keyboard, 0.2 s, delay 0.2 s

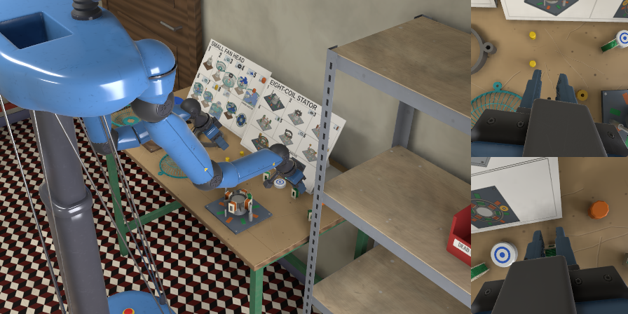R 233 1367 1758, 39 87 30, 61 0 -79, 21. L -50 1287 1925, 49 83 25, 45 0 -90, 26. Base. Camera 1403, 0 57 82, 100 0 0

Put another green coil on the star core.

R> a3 r18 x21
